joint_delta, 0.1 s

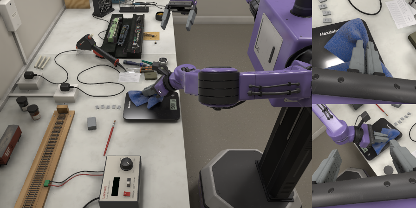R joints 142 85 53 131 113 58 -36, 425 -162 275, 29 76 -58, 87 -46 -16, 94. L joints 100 18 57 108 11 57 85, 538 -48 45, 69 -36 -62, -46 -89 0, 8. Torso joints 661. Camera 493 819 742, 1 -75 -66, -100 -1 0

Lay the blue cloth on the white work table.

R500498500499501499500500 L509559482549475491505497
